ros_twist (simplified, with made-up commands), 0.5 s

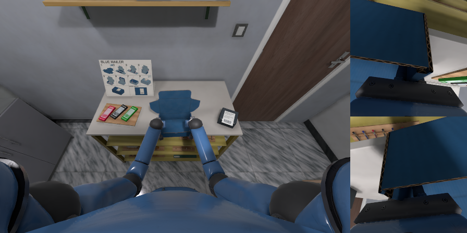R 603 -114 830, 58 1 -82, -3 100 -1, 22. L 591 114 828, 54 3 -84, -5 100 0, 13. Base. Head 0 55. Camera 96 1 1629, 58 0 -82, 0 -100 0

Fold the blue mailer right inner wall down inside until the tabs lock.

right_twist: {linear: {x: 0.001, y: 0.000, z: 0.023}, angular: {x: 0.00, y: -0.01, z: 0.00}}
right_gripper: {position: 0.012}
left_twist: {linear: {x: 0.000, y: 0.000, z: 0.000}, angular: {x: 0.00, y: 0.00, z: 0.00}}
left_gripper: {position: 0.008}
cmd_vel: {linear: {x: 0.000, y: 0.000}, angular: {z: 0.000}}
head: {pan: 0.00, tilt: 0.00}
